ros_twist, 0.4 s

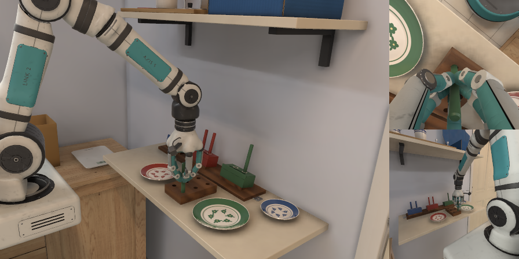R 474 -106 81, 0 0 -100, 33 94 0, 8, tips 0 -11 147, 11 -3 147, 7 10 147, -7 10 147, -11 -3 147. Base. Camera -74 -838 534, 59 74 -32, 79 -61 4

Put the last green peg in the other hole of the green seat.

twist: {linear: {x: 0.003, y: 0.000, z: 0.073}, angular: {x: 0.00, y: 0.00, z: 0.00}}
gripper: {position: 0.000}
thumb: {thumb_x: 0.000, thumb_y: 0.000, thumb_z: 0.000}
index: {index_x: 0.000, index_y: 0.000, index_z: 0.000}
middle: {middle_x: 0.000, middle_y: 0.000, middle_z: 0.000}
ring: {ring_x: 0.000, ring_y: 0.000, ring_z: 0.000}
little: {little_x: 0.001, little_y: -0.001, little_z: -0.002}
cmd_vel: {linear: {x: 0.000, y: 0.000}, angular: {z: 0.000}}
